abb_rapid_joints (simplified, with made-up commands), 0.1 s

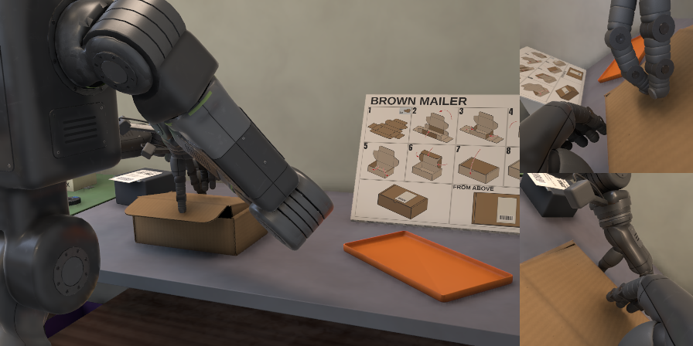R joints 37 22 -59 123 11 -90 50, 402 -12 109, 11 3 -99, 95 29 11, 96, tips 15 -13 123, 21 104 125, 3 106 125, -13 107 122, -28 104 102. L joints 49 12 -42 55 90 -66 -69, 543 -3 49, -1 -35 -94, -13 93 -34, 79, tips 15 0 125, 21 -94 125, 4 -94 125, -13 -95 122, -27 -94 107. Torso joints 335. Base. Camera -586 -718 427, 85 47 -22, 48 -88 -4
T_ROB_R: MoveAbsJ [36.6,21.8,-59.0,122.9,10.7,-90.5,50.3], v10, fine, tool0;
T_ROB_R: g_MoveTo 96.0;
T_ROB_R: Set_thumb [15.0,-12.5,122.9];
T_ROB_R: Set_index [20.8,104.3,124.7];
T_ROB_R: Set_middle [3.4,106.1,125.3];
T_ROB_R: Set_ring [-12.6,106.6,121.8];
T_ROB_R: Set_little [-27.8,104.2,102.0];
T_ROB_L: MoveAbsJ [48.9,12.0,-41.9,55.3,90.1,-65.8,-69.0], v10, fine, tool0;
T_ROB_L: g_MoveTo 79.4;
T_ROB_L: Set_thumb [15.4,0.4,124.7];
T_ROB_L: Set_index [21.2,-94.2,125.3];
T_ROB_L: Set_middle [3.7,-93.8,125.3];
T_ROB_L: Set_ring [-12.6,-95.1,121.7];
T_ROB_L: Set_little [-27.3,-93.8,107.5];
Set_torso [335.1];
Set_base [0.0,0.0,0.0];

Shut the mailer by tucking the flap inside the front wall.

T_ROB_R: MoveAbsJ [30.4,25.1,-63.4,129.3,-0.9,-87.0,53.9], v300, fine, tool0;
T_ROB_R: Set_thumb [15.0,-12.8,123.4];
T_ROB_R: Set_index [20.7,105.5,124.6];
T_ROB_R: Set_middle [3.5,106.3,125.3];
T_ROB_R: Set_ring [-12.7,107.2,121.9];
T_ROB_R: Set_little [-28.6,103.9,102.5];
T_ROB_L: MoveAbsJ [48.9,12.0,-41.8,55.2,90.2,-65.8,-69.0], v10, fine, tool0;
T_ROB_L: g_MoveTo 79.1;
T_ROB_L: Set_thumb [15.9,0.4,124.1];
T_ROB_L: Set_index [20.7,-94.5,125.3];
T_ROB_L: Set_middle [3.7,-93.9,125.3];
T_ROB_L: Set_ring [-12.5,-95.3,121.7];
T_ROB_L: Set_little [-27.7,-94.6,106.8];
Set_base [0.2,0.1,0.0];
